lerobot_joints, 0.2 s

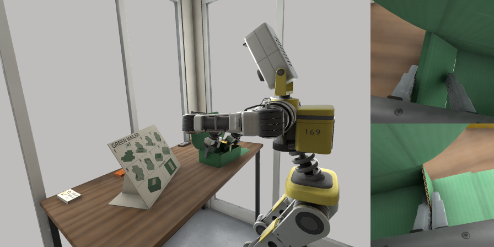R joints 94 62 -122 130 -147 66 96, 431 -253 42, 59 -9 -80, -15 -99 0, 2. L joints 88 9 -101 96 -114 76 84, 446 -43 58, 34 -5 -94, -15 -99 0, 48. Torso joints 372. Base. Camera -95 848 438, 62 -77 -17, -79 -61 -7
{"right_j1.pos": 94.1, "right_j2.pos": 62.2, "right_j3.pos": -121.8, "right_j4.pos": 129.8, "right_j5.pos": -147.0, "right_j6.pos": 65.6, "right_j7.pos": 95.7, "right_grip.pos": 2, "left_j1.pos": 87.6, "left_j2.pos": 8.9, "left_j3.pos": -100.8, "left_j4.pos": 96.3, "left_j5.pos": -114.0, "left_j6.pos": 76.3, "left_j7.pos": 83.9, "left_grip.pos": 44, "t1.pos": 371.5, "forward.pos": 0.0, "left.pos": 0.0, "turn_left.pos": 0.0}

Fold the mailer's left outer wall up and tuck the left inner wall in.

{"right_j1.pos": 93.3, "right_j2.pos": 61.8, "right_j3.pos": -122.3, "right_j4.pos": 128.9, "right_j5.pos": -147.8, "right_j6.pos": 65.0, "right_j7.pos": 95.8, "right_grip.pos": 3, "left_j1.pos": 87.8, "left_j2.pos": 6.6, "left_j3.pos": -104.4, "left_j4.pos": 94.0, "left_j5.pos": -114.1, "left_j6.pos": 77.9, "left_j7.pos": 85.2, "left_grip.pos": 37, "t1.pos": 370.7, "forward.pos": -0.2, "left.pos": 0.0, "turn_left.pos": 0.0}
